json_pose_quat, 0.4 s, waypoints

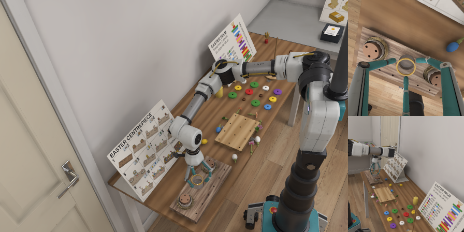R 477 96 61, -5 5 -100, -44 -90 -3, 66, tips 0 -39 199, 34 20 200, -33 19 199. Base. Camera 242 959 1388, 24 -67 -70, -97 -24 -10
{"arm": {"position": [0.477, 0.096, 0.061], "rotation": [0.020, -0.974, 0.223, 0.033], "gripper": 0.066, "thumb": [0.000, -0.039, 0.199], "index": [0.034, 0.020, 0.200], "middle": [-0.033, 0.019, 0.199]}, "base": [0.000, 0.000, 0.000]}

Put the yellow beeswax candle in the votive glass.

{"arm": {"position": [0.477, 0.096, 0.102], "thumb": [0.000, -0.040, 0.199], "middle": [-0.034, 0.020, 0.199]}}
